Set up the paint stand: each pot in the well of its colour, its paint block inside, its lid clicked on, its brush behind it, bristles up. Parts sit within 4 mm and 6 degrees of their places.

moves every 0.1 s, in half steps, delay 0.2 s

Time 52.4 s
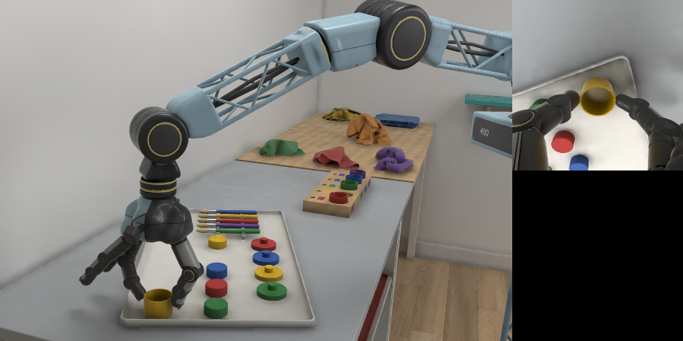C515 R463615476500600500406500533047t500464676i530624657m500535678r470625657e561502520

Rt500507498i500493506m500488497r500493506
Rt500508499i500492506r500492506
Ri500492506m500489498r500492506
Ri500492506r500492506
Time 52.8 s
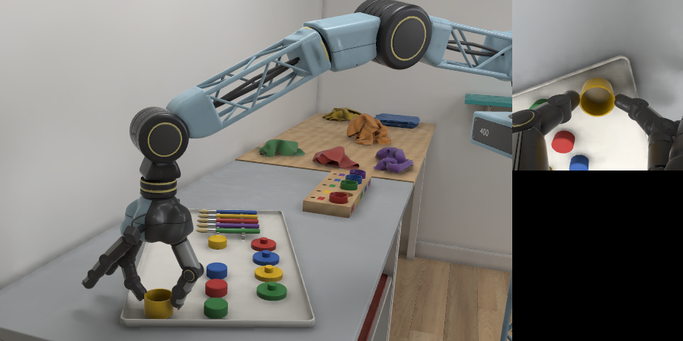C515 R463615476500600500406500533046t500464676i530618662m500533677r470618662e562502520

Rt500508498i500492505r500492505
Ri500492505r500492505
Ri500492505r500493504
R500494500i500492505m500488497r500492504
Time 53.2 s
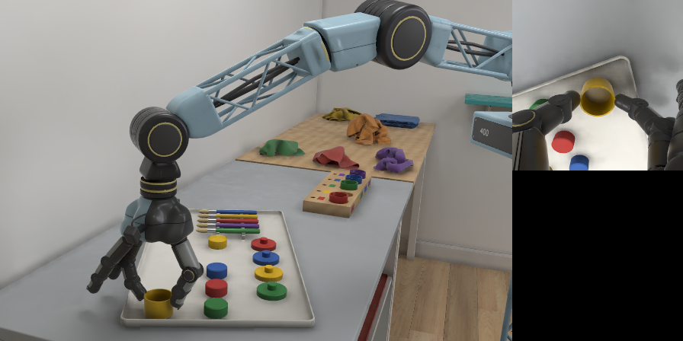C515 R463615476500600500406500533046t500464676i530608670m500533678r470608670e562502520

R501484502
R504472507i500497501r500494503
R510466517i500499500r500494503
R524466541i500499500
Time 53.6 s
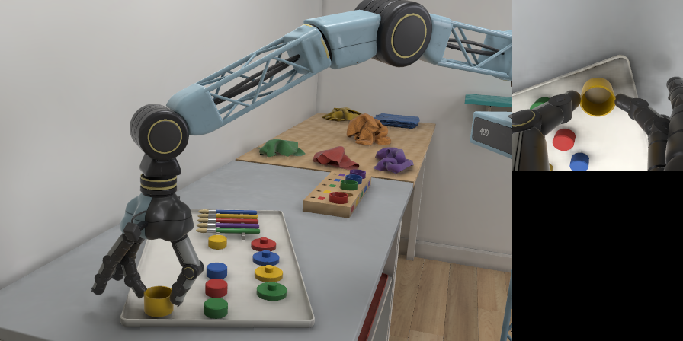C515 R463613477500600500406500533046t500465676i530600675m500534678r470600674e562501520

R539468564i500497501
R551474583
R559484594i500497501
R564490603
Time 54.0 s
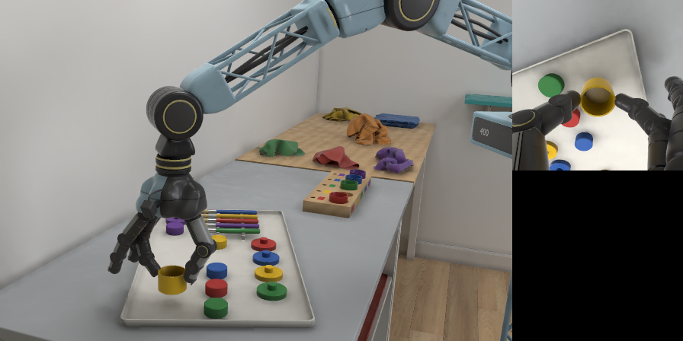C515 R469606486499600500406500533046t500465676i530597675m500534678r470595676e564485523

R569490611
R571492617
R573494618
R573494618
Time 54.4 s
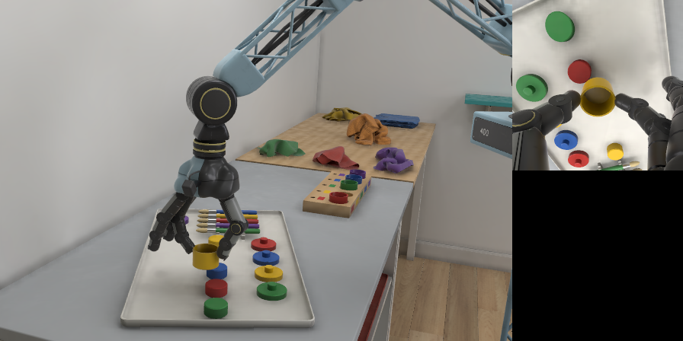C515 R483604508499600499406499533046t500465676i530595676m500534678r470595676e570464532

R573492618
R573494618
R573494618
R573494616
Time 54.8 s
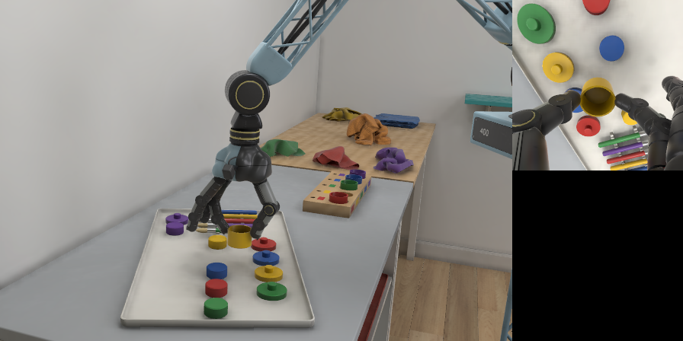C515 R499603533499600499406499533046t500465676i530595676m500534678r470595676e575449545

R572492615
R571492617
R573494618
R575494618
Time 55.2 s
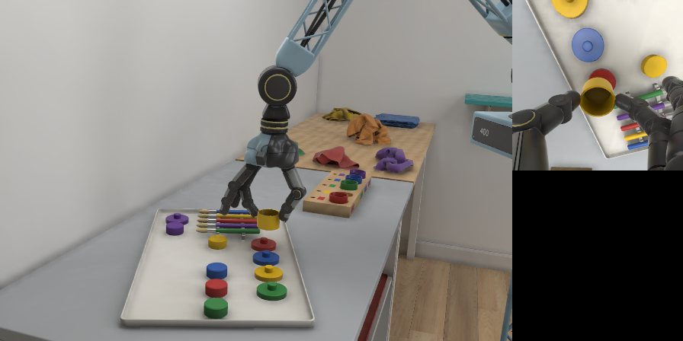C515 R514601558499600499406499533046t500465676i530595676m500534678r470595676e580438559

R573494618
R573494618
R573494616
R573494616
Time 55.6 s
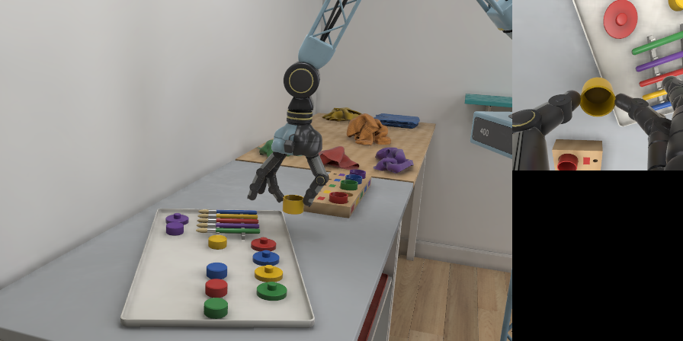C515 R529600582499600499406499533046t500465676i530595676m500534678r470595676e585430575

R573494618
R575494618500502498500
R575494618
R573494616
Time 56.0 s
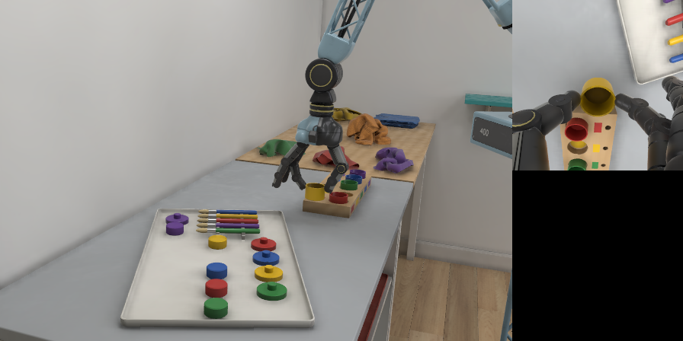C515 R545599607499600499406500533046t500465676i530595676m500534678r470595676e592425591

R573500616
R569508609
R557524591
R541534564
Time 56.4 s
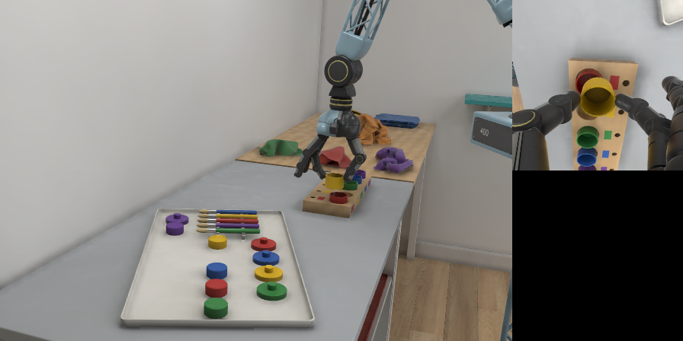C515 R560598632500600499406500533046t500465676i530595676m500534678r470595676e600423609

R521534532
R506524510
R500512500
hold
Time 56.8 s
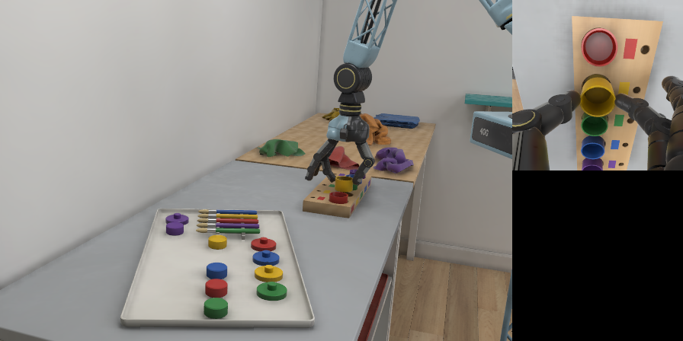C515 R567605643500600499406500533046t500465676i530595676m500534678r470595676e601426621

R500500500502500500500
hold
hold
hold
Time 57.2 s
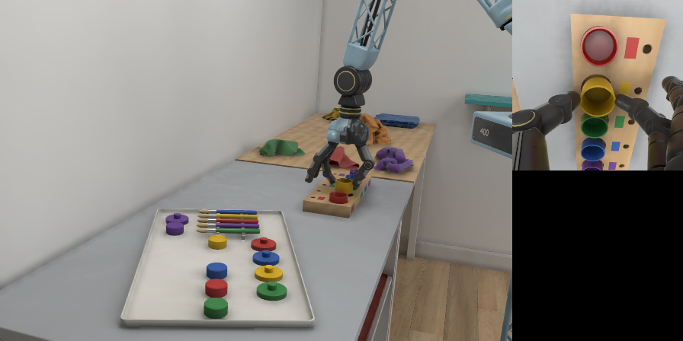C515 R567606643500600500406500533046t500465676i530595676m500534678r470595676e600427622

R502506499
R502514499
R502520499
R500520500
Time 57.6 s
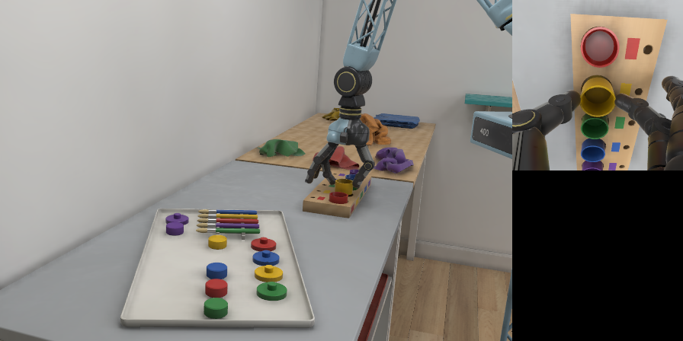C515 R568607643500600500406500533046t500465676i530595676m500534678r470595676e599428621

R500518500
R500516500
R500510500
hold
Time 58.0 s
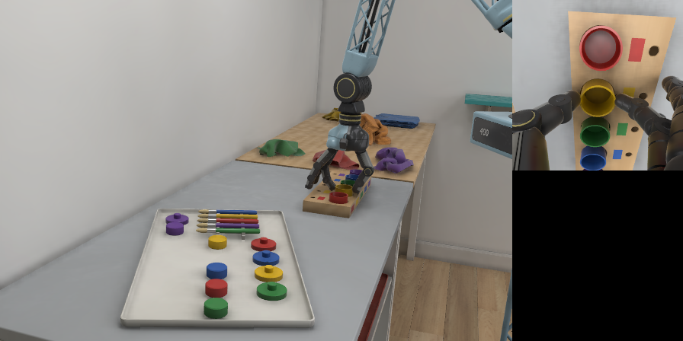C515 R568611643500600500406500533046t500465676i530595676m500534678r470595676e597431623

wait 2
R500500500t500504499m500494499
Rt500501500m500500501
R500500500t500499500m500501500
hold
Rt500499500m500500499
Rt500498500m500501500
Rt500495500m500504500
hold
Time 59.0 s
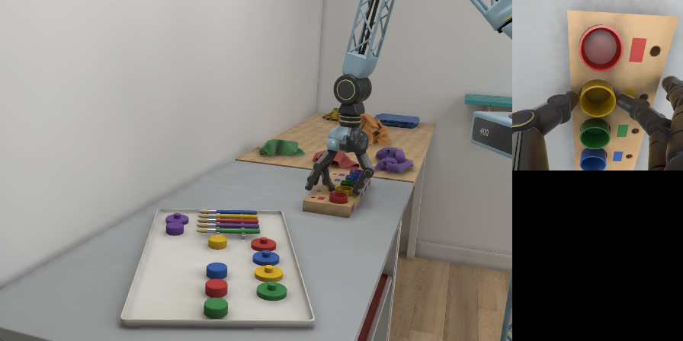C515 R568611643500600500406500533049t500463676i530595676m500535678r470595676e596431624

Rt500497500i500509496r500509496
R498496500i500517491r500517491
R495482495i500517490r500521487
R489468487i500516489r500518487
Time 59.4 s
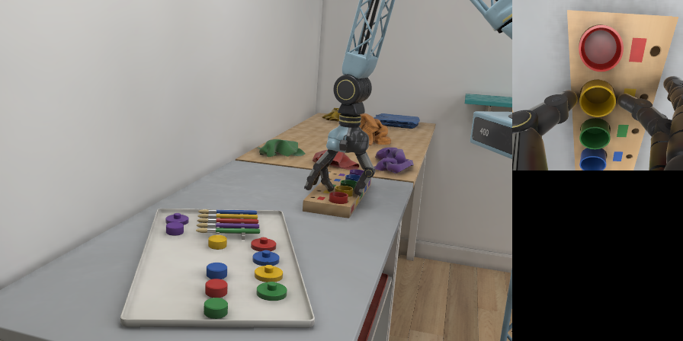C515 R568611643500600500406500533056t500459676i530600674m500539678r470600675e596432624

R468464463i500514489r500512491
R443468440498498500500t500501500i500512491m500498500r500509492
R421482420498494500500t500502500i500506495m500497500r500504496
R411494411500490500500t500505500i500498502m500492499r500499501
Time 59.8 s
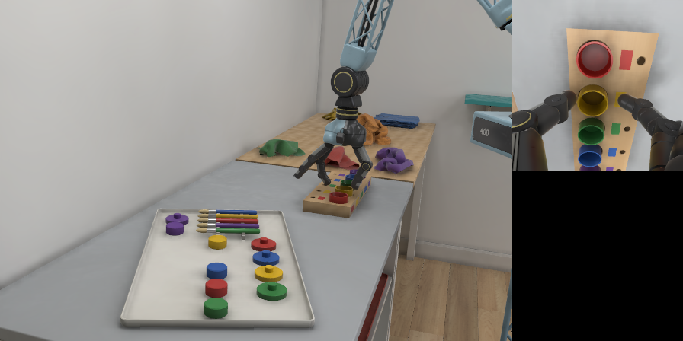C515 R565606639499600500406500534057t500459676i530618663m500539678r470620661e598428619

R411502405500490500500t500500501i500501499m500499500r500504497
R409504404500490500500t500501500
R411504405500490500500t500499500
R409504404500490502500i500501499r500503497
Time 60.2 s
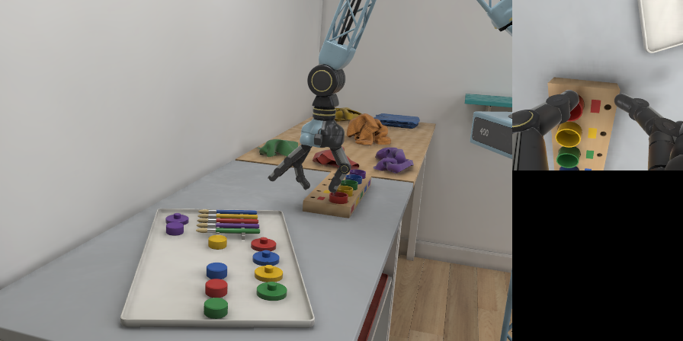C515 R545604619500600499404500527050t500461676i530623658m500535678r470621660e590429604

R409504404500490502500r500503497
R410504407500490502500
R411504405500490500500r500504496
R411506405500490500500
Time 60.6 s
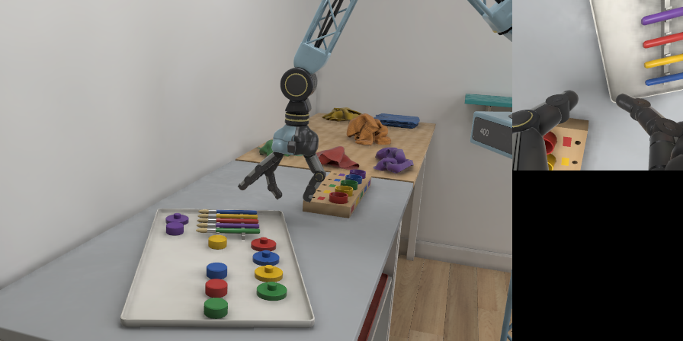C515 R528605601500600500402500521052t500461676i530624657m500536678r470622659e582434590

R409506404500490502500
R408504406500490502500
R410504407500490502500
R412506407500490502500
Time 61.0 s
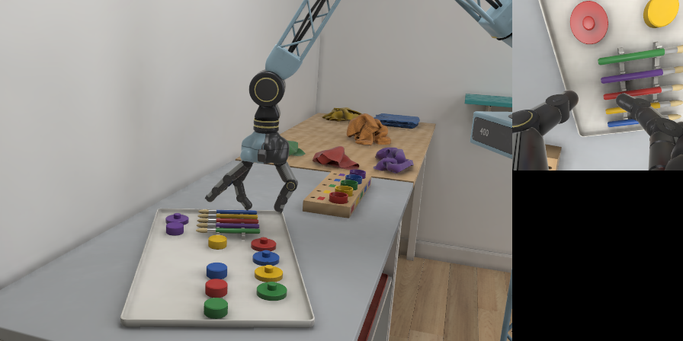C515 R507606579501600500401501513052t500461676i530624657m500536678r470622659e574441577

R419508415500492502500
R430508426500494502500
R451510448
R473510470
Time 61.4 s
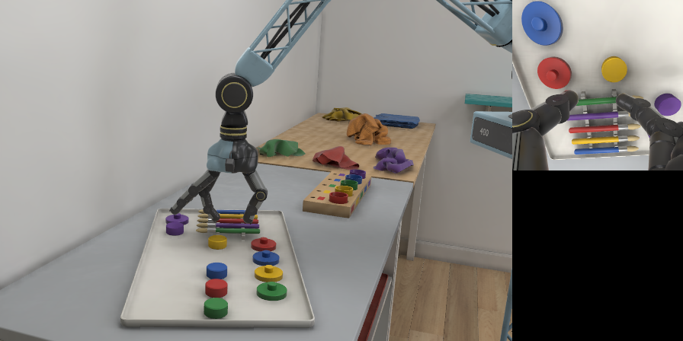C515 R489608560501600500400501507052t500461676i530624657m500536678r470622659e567452566

R488508489
hold
hold
hold
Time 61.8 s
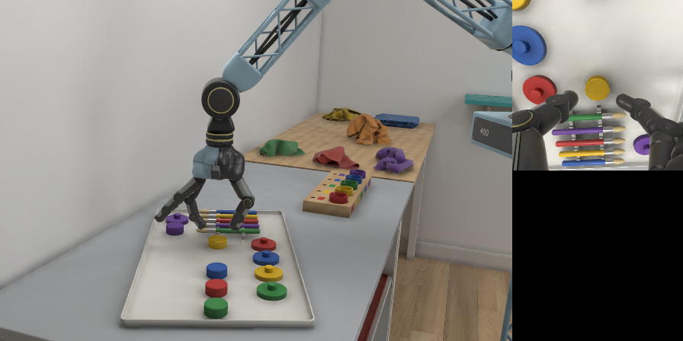C515 R484610554501600500400501506052t500461676i530624657m500536678r470622659e564458562

hold
R502512500
R502524500
R502534500
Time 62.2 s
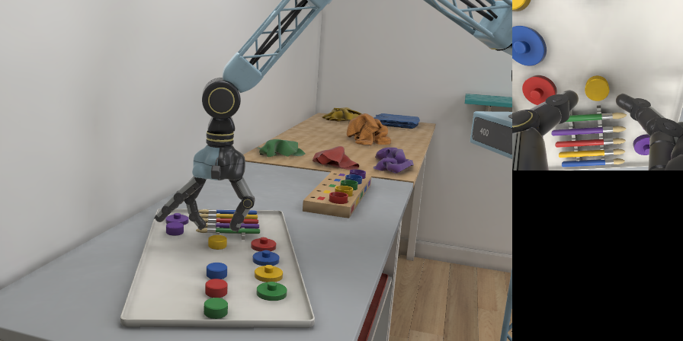C515 R484610554500600500400500506052t500461676i530625657m500536678r470622659e564457562

R500532500t500502500m500498500r500503498
R502526499t500505500m500495500
R500516500t500508500m500492500
R500508500t500511500m500490500
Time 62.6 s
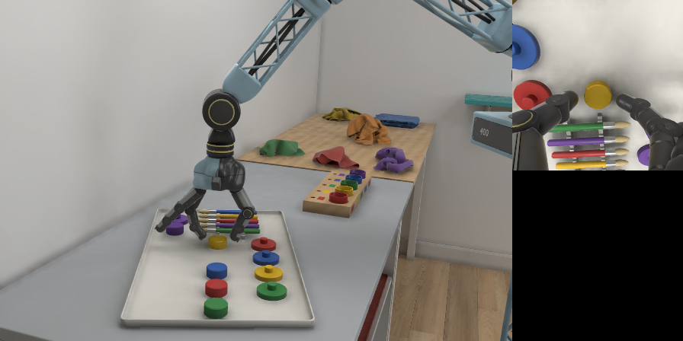C515 R484616554500600500400500506051t500461676i530625657m500536678r470623658e562461562

Rt500512500m500489500
Rt500501499m500498499
Rt500502499i500496504m500495498r500496504
R500502500t500504498i500493506m500490496r500493506
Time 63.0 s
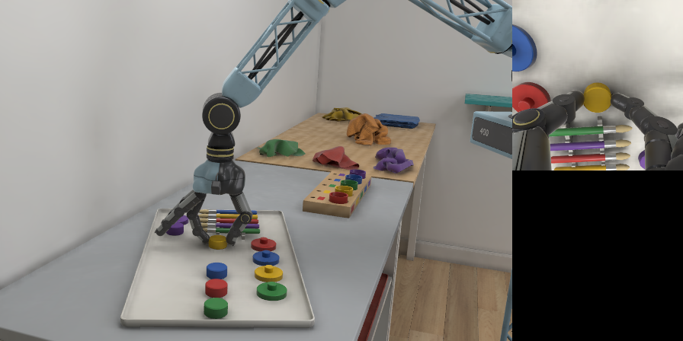C515 R484618554500600500400500506035t500470676i530625657m500528679r470624657e561463562

Rt500506498i500493506r500493506
Rt500508498i500492506m500488497r500492506
Ri500492506m500489497r500492506
Ri500492506r500492506
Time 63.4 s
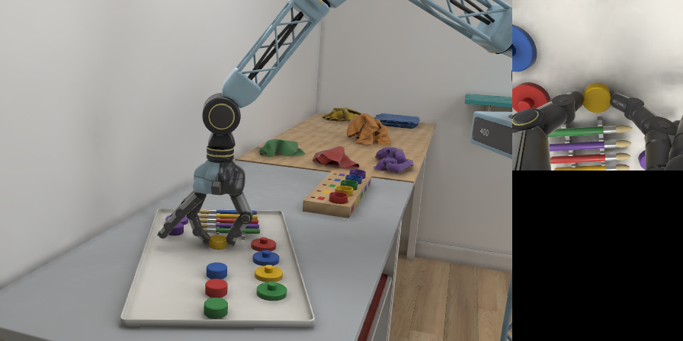C515 R484618554500600500400500506034t500469676i530618663m500527677r470618663e561463562

Ri500492505r500492505
Ri500492505r500492505
R500492500i500492504r500493504
R502484500i500492504r500492504
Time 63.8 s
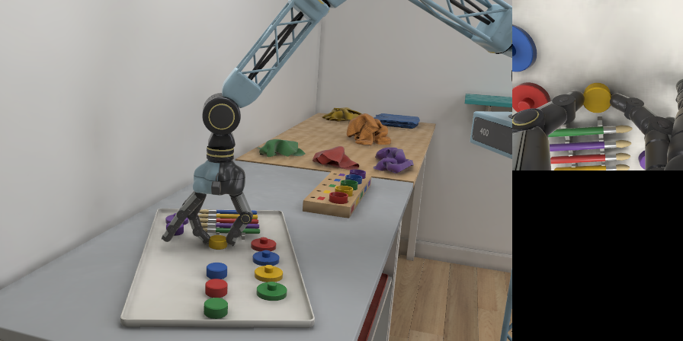C515 R484618554500600500400500506034t500470676i530608670m500527677r470608670e561463562

R507474506
R514466516i500493503r500494503
R535462540500502500500r500494502
R558466562500504500500
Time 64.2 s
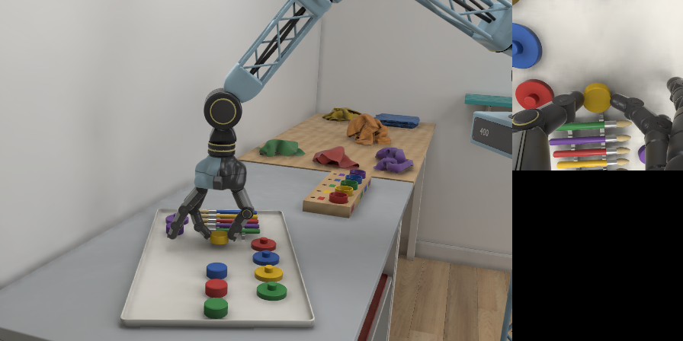C515 R485614555500600500400500506034t500470676i530599674m500527677r470600674e562460562

R576474582500506500500
R586482590500508500500
R589490595500510498500
R589492595500510498500
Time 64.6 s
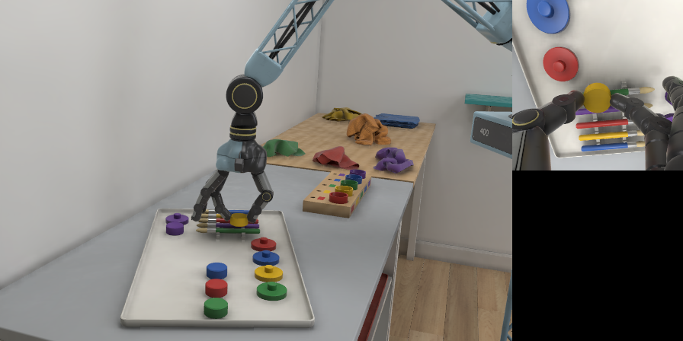C515 R498608569499600500400499509034t500470676i530595676m500527677r470594676e569449569

R589492595500510498500
R589492595500510498500
R589492595500510498500
R589492595500510498500
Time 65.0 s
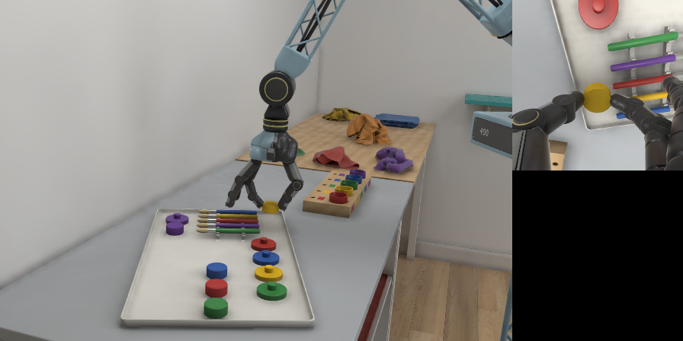C515 R517606589499600500401499517034t500470676i530595676m500527677r470594676e576439580

R589492595500510498500
R590492593500510498500
R590492593500510498500
R589492595500510498500
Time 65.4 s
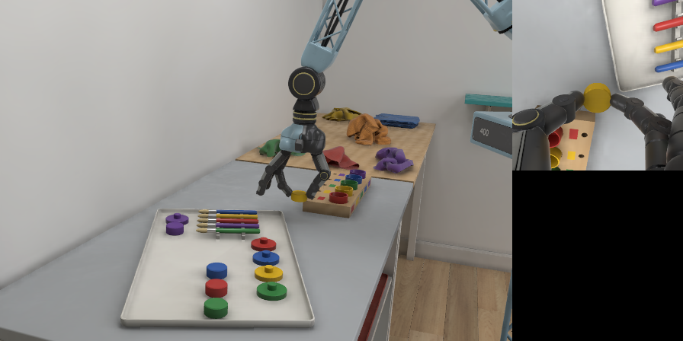C515 R535604609499600500403499524034t500470676i530595676m500527677r470594676e584432593

R589492595500510498500
R588494593500508498500
R581498585500506498500
R570502574502506500500
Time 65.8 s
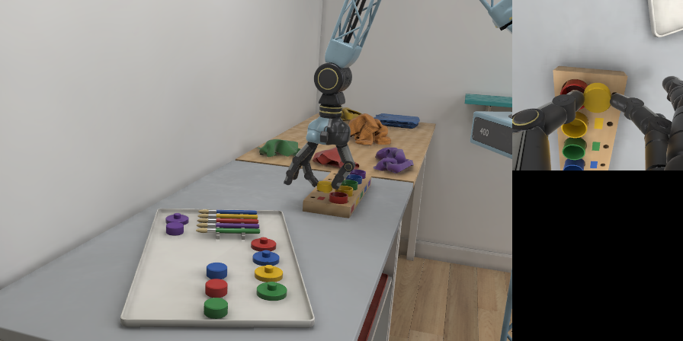C515 R554603629500600500405500530034t500470676i530595676m500527677r470594676e593427607

R549506552
R527508530
R512508511500500498500
R503504503
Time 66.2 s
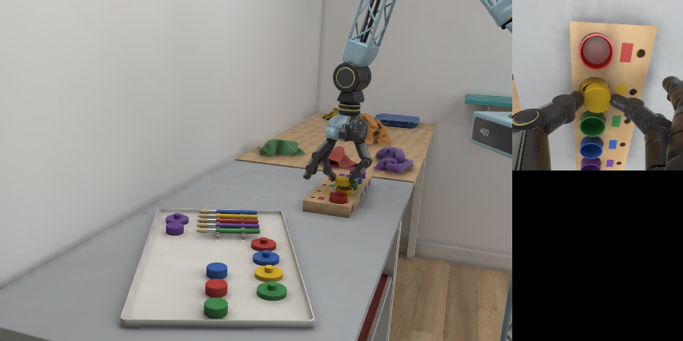C515 R567603642499600500406499533034t500470676i530595676m500527677r470594676e601426619

hold
hold
R500508500500500498500
R500516500
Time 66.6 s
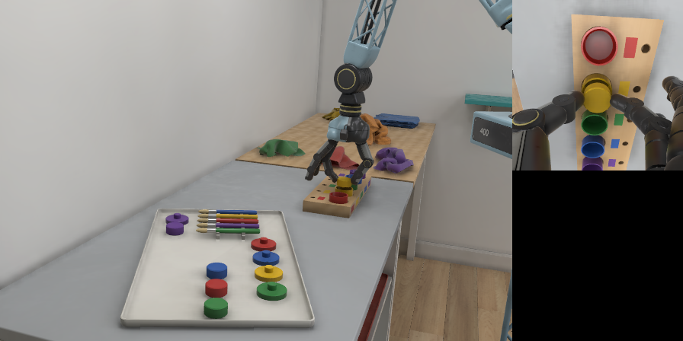C515 R567604643500600500406500533034t500470676i530595676m500527677r470594676e600426620

R500518500502500499500
R500514500
R500508498
R500504500
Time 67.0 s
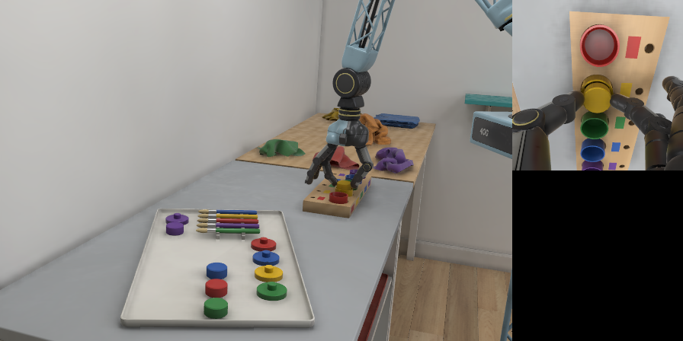C515 R567607643501600501406500533034t500470676i530595676m500527677r470594676e598428620

hold
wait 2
Rt500506498m500492498
R500498500t500502500m500497500
Rt500499500m500501500
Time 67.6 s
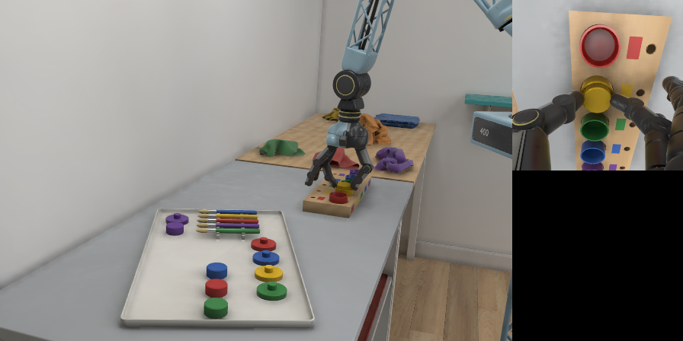C515 R568608643501600501406500533034t500470676i530595676m500527677r470594676e597429620

hold
Rt500499500
Rt500499500m500501500
Rt500497500i500504498m500503500r500504498
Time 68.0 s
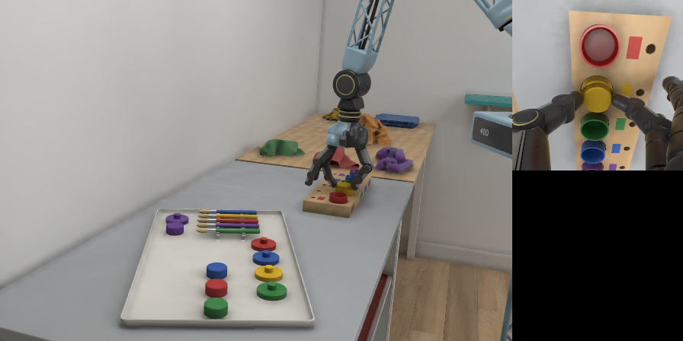C515 R567608643501600501406500533037t500469676i530595676m500529678r470594676e597429620

Rt500495500i500510495m500505500r500510495
Ri500516491r500515492
Ri500516490m500503500r500520488
R497498495i500514490m500502500
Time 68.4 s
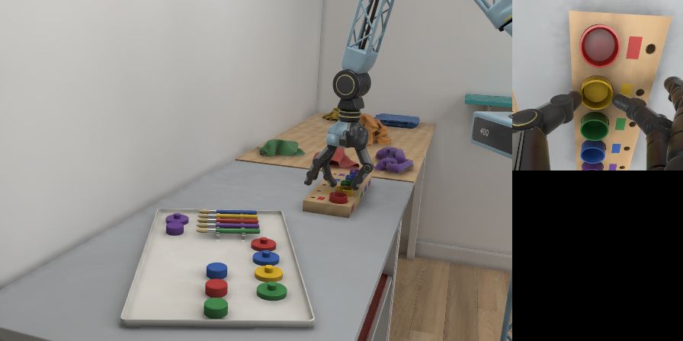C515 R567608643501600501406500533042t500466676i530599674m500531678r470598674e597429620

R491490485t500497500i500511492m500503500r500511493
R480484466m500503500r500508494
R462484439i500505497r500506495
R445490416i500504497r500504496
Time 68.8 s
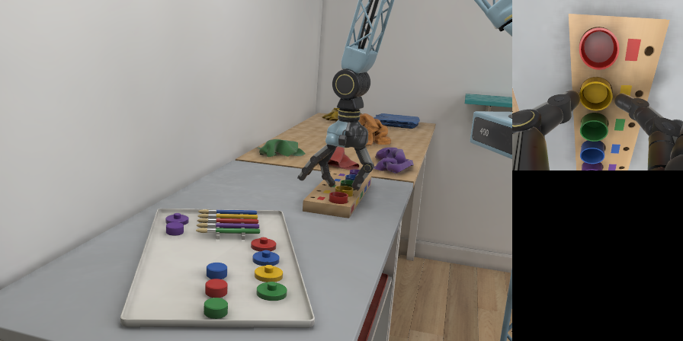C515 R567607642501600501406500533048t500463676i530617662m500535678r470618662e597428619

R433496398i500504497
R431498391
R429498389498500501500
R429500389
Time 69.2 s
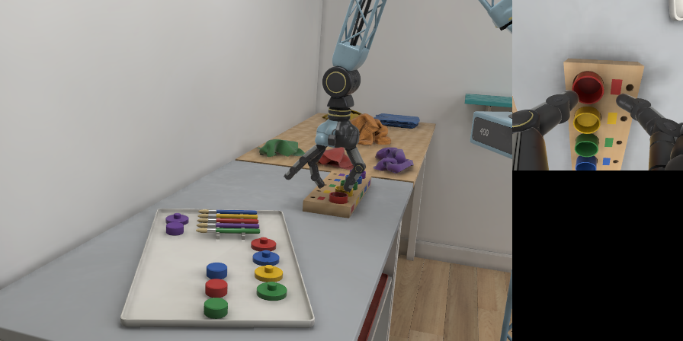C515 R556605626501600502406500533052t500461676i530623658m500537678r470624657e592428605

R429500391
R429500389
R429498389
R429498391
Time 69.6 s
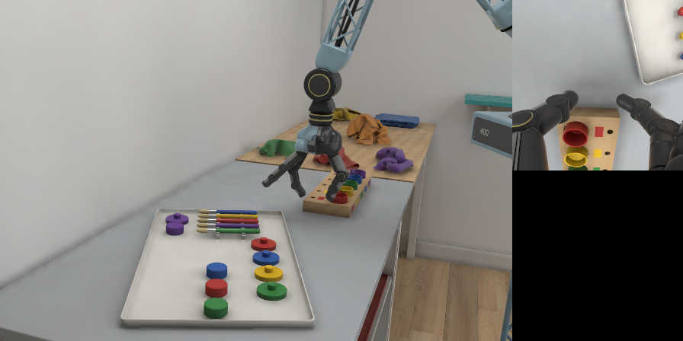C515 R542605603501600501406500534052t500461676i530625657m500537678r470624657e586430588

R429500391
R429500389
R429500389
R429500391
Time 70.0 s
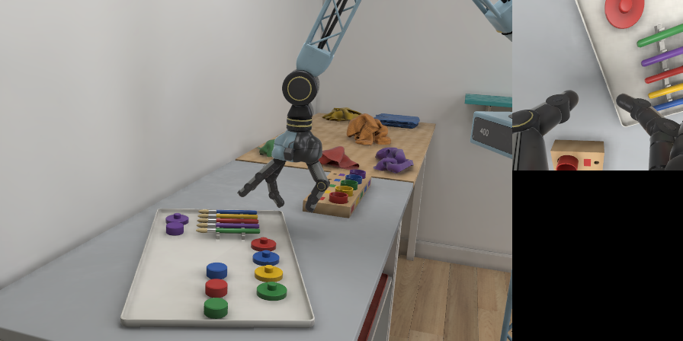C515 R529605582501600501406501534052t500461676i530625657m500537678r470624657e581434571

R429500391
R431498389498500501500
R431498389
R429500391
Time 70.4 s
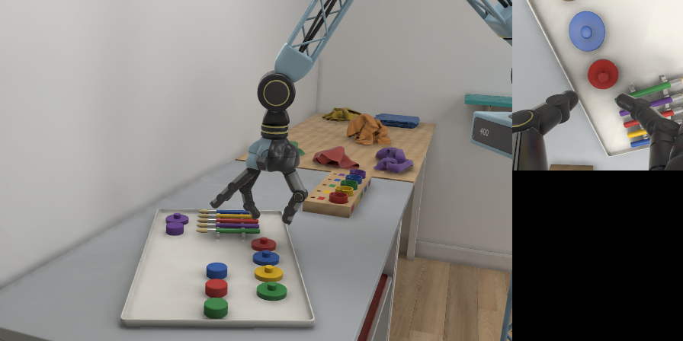C515 R512605556501600501406501534052t500461676i530625657m500537678r470624657e578441556

R429502391
R432506394
R439512406
R451518425
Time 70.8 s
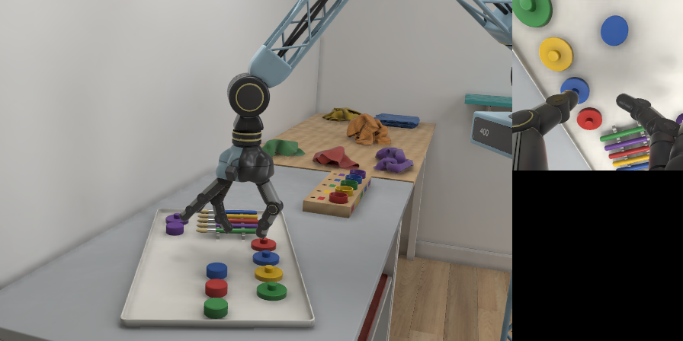C515 R499605536501600501406501534052t500461676i530625657m500537678r470624657e574450543

R470522455
R487520480
R497510495
hold
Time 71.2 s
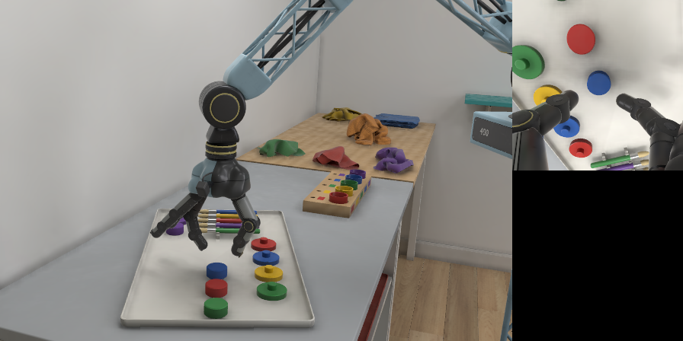C515 R487608517501600501406501534052t500461676i530625657m500537678r470624657e570461535

hold
hold
R500514500
R500526500
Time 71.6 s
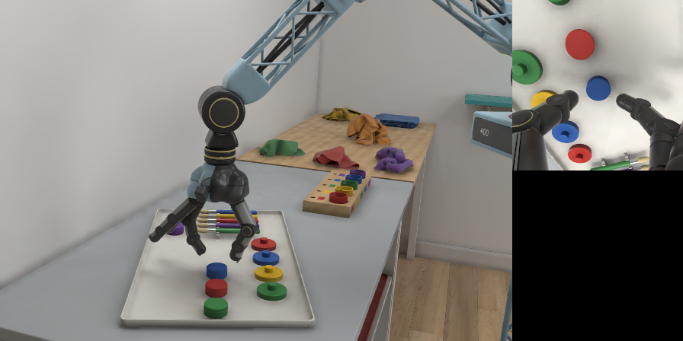C515 R486610516501600500406500534052t500461676i530625657m500537678r470624657e570462534

R500534500
R498530501500500502500t500502500m500499500
R500524502t500505500m500495500
R502518500t500509500m500492500
